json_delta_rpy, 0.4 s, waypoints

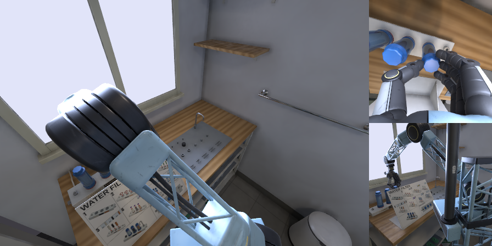R 575 552 1016, 6 -5 -100, 78 -62 8, 34, tips 0 -27 175, 30 21 177, 0 30 179, -30 20 177. Base. Camera 25 195 1637, 76 -8 -64, -10 -99 0

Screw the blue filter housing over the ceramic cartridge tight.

{"arm": {"position": {"x": 2.7, "y": 0.9, "z": -0.4}, "rotation": {"roll": -0.1, "pitch": -0.1, "yaw": -45.3}, "grip": 0.13, "thumb": {"thumb_x": 0.0, "thumb_y": 9.1, "thumb_z": -2.9}, "index": {"index_x": 0.0, "index_y": -0.1, "index_z": 0.1}, "middle": {"middle_x": 0.0, "middle_y": -12.8, "middle_z": -3.0}, "ring": {"ring_x": 0.0, "ring_y": -0.1, "ring_z": 0.1}}}
